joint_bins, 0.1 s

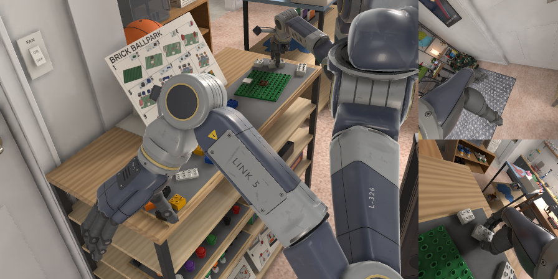R joints 78 36 -30 64 3 -61 24, 347 -702 30, 0 0 -100, 30 -95 0, 29, tips 15 23 125, 24 67 126, 6 67 126, -10 41 66, -22 39 59. L joints 85 71 -61 119 53 -102 49, 402 410 296, 0 0 -100, -82 -57 0, 96, tips 15 12 123, 21 -106 124, 4 -106 125, -13 -107 122, -28 -104 102. Torso joints 687. Base. Camera 144 747 755, 27 -75 -60, -96 -28 -9

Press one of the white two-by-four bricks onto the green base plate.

128 128 128 128 128 128 128 32 129 135 125 128 125 126 128 125 127 128 128 126 129 128 126 128 128 128 128 128 128 128 255 128 128 128 128 128 128 128 128 128 128 128 128 128 128 128 128 128 128 128
